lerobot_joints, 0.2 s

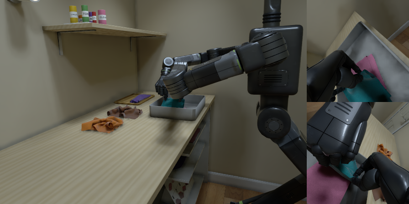R joints 83 41 -90 73 120 -65 -68, 524 -176 892, -2 0 -100, -1 100 0, 0, tips 15 34 125, 17 48 125, 7 45 63, -10 43 56, -22 42 51. L joints 69 3 -78 86 62 -60 -13, 428 -178 892, 20 0 -98, -1 100 0, 0, tips 14 -37 124, 17 -52 126, 7 -45 63, -10 -43 56, -22 -42 51. Torso joints 295. Base. Camera 77 1053 1191, 38 -89 -24, -92 -39 -2
{"right_j1.pos": 82.9, "right_j2.pos": 41.2, "right_j3.pos": -90.3, "right_j4.pos": 73.4, "right_j5.pos": 119.7, "right_j6.pos": -65.0, "right_j7.pos": -67.8, "right_grip.pos": 0, "right_thumb_x.pos": 15.3, "right_thumb_y.pos": 34.3, "right_thumb_z.pos": 124.7, "right_index_x.pos": 17.5, "right_index_y.pos": 48.3, "right_index_z.pos": 124.7, "right_middle_x.pos": 6.7, "right_middle_y.pos": 44.8, "right_middle_z.pos": 63.0, "right_ring_x.pos": -10.1, "right_ring_y.pos": 42.7, "right_ring_z.pos": 55.8, "right_little_x.pos": -21.8, "right_little_y.pos": 41.8, "right_little_z.pos": 51.2, "left_j1.pos": 69.3, "left_j2.pos": 2.8, "left_j3.pos": -77.9, "left_j4.pos": 86.1, "left_j5.pos": 62.5, "left_j6.pos": -59.8, "left_j7.pos": -13.5, "left_grip.pos": 0, "left_thumb_x.pos": 13.9, "left_thumb_y.pos": -37.1, "left_thumb_z.pos": 124.2, "left_index_x.pos": 16.7, "left_index_y.pos": -52.0, "left_index_z.pos": 125.8, "left_middle_x.pos": 6.6, "left_middle_y.pos": -44.9, "left_middle_z.pos": 62.7, "left_ring_x.pos": -10.1, "left_ring_y.pos": -42.5, "left_ring_z.pos": 55.9, "left_little_x.pos": -21.7, "left_little_y.pos": -41.6, "left_little_z.pos": 51.1, "t1.pos": 295.2, "forward.pos": 0.0, "left.pos": 0.0, "turn_left.pos": 0.0}

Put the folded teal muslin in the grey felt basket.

{"right_j1.pos": 82.0, "right_j2.pos": 42.6, "right_j3.pos": -91.3, "right_j4.pos": 72.0, "right_j5.pos": 120.9, "right_j6.pos": -64.9, "right_j7.pos": -71.3, "right_grip.pos": 0, "right_thumb_x.pos": 18.2, "right_thumb_y.pos": 64.1, "right_thumb_z.pos": 111.8, "right_index_x.pos": 22.5, "right_index_y.pos": 20.3, "right_index_z.pos": 108.7, "right_middle_x.pos": 6.7, "right_middle_y.pos": 44.8, "right_middle_z.pos": 63.1, "right_ring_x.pos": -10.6, "right_ring_y.pos": 42.3, "right_ring_z.pos": 56.0, "right_little_x.pos": -21.4, "right_little_y.pos": 41.7, "right_little_z.pos": 51.3, "left_j1.pos": 68.8, "left_j2.pos": -0.5, "left_j3.pos": -79.7, "left_j4.pos": 81.7, "left_j5.pos": 61.6, "left_j6.pos": -57.3, "left_j7.pos": -13.8, "left_grip.pos": 0, "left_thumb_x.pos": 18.0, "left_thumb_y.pos": -65.4, "left_thumb_z.pos": 111.6, "left_index_x.pos": 22.4, "left_index_y.pos": -22.4, "left_index_z.pos": 110.2, "left_middle_x.pos": 6.6, "left_middle_y.pos": -44.7, "left_middle_z.pos": 62.8, "left_ring_x.pos": -10.6, "left_ring_y.pos": -41.9, "left_ring_z.pos": 56.3, "left_little_x.pos": -21.3, "left_little_y.pos": -41.6, "left_little_z.pos": 51.1, "t1.pos": 294.8, "forward.pos": 0.0, "left.pos": 0.0, "turn_left.pos": 0.0}
